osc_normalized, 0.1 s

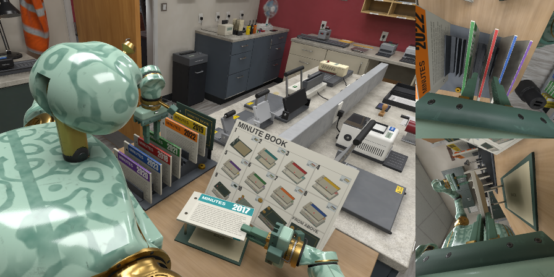R 437 -60 99, -39 92 -4, 3 -3 -100, 6. L 375 368 194, 0 0 -100, -98 -21 0, 32. Base. Camera -22 -406 715, 55 66 -51, 79 -60 8

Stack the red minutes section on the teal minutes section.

[0.002, 0.000, -0.006, 0.000, 0.000, 0.000, 1.00, 0.001, 0.000, -0.007, 0.000, 0.000, 0.000, 0.43, 0.000, 0.000, 0.000]
